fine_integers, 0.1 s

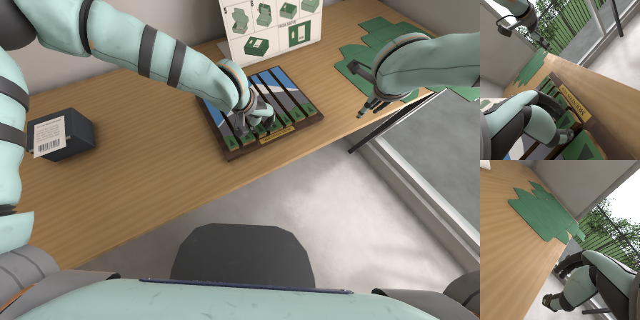R 519 -341 877, 0 0 -100, 47 -88 0, 39, tips 13 13 105, 20 65 105, 5 65 105. L 478 -40 838, -1 2 -100, -48 88 3, 22, tips 12 -22 104, 20 -56 105, 5 -56 105. Base. Camera 192 3 1239, 41 3 -91, 5 -100 -1
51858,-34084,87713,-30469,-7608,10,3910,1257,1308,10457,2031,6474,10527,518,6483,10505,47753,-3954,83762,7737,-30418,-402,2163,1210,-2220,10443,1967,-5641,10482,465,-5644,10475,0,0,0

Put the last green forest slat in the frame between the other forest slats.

51872,-34097,87711,-30472,-7608,9,3897,1280,1267,10456,2028,6424,10528,513,6447,10500,47630,-3821,83811,7729,-30385,-89,2248,1210,-2120,10443,1938,-5703,10465,462,-5679,10466,3,-5,0
